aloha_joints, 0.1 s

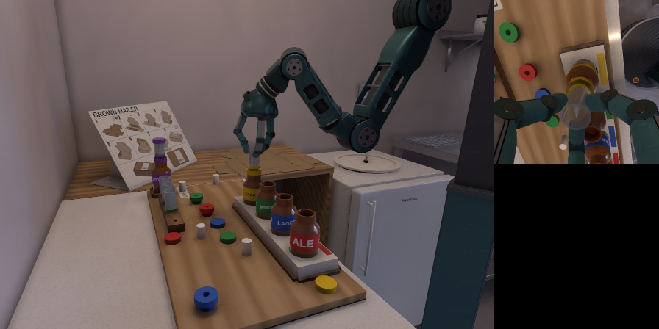R joints -55 19 121 -25 -99 -157, 361 310 1105, 10 5 -99, -94 -32 -11, 23, tips 0 -19 151, 16 9 150, -19 11 151. Torso joints 822. Base. Camera -162 963 1314, 62 -73 -28, -77 -64 0
[-0.961, 0.338, 2.112, -0.435, -1.729, -2.735, 0.16, 0.000, -0.019, 0.151, 0.016, 0.009, 0.150, -0.019, 0.011, 0.151, 0.822, 0.000, 0.000, 0.000]

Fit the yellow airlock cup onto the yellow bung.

[-0.957, 0.346, 2.093, -0.432, -1.719, -2.733, 0.16, 0.000, 0.013, 0.130, -0.021, -0.012, 0.118, 0.021, -0.012, 0.117, 0.820, 0.000, 0.000, 0.000]
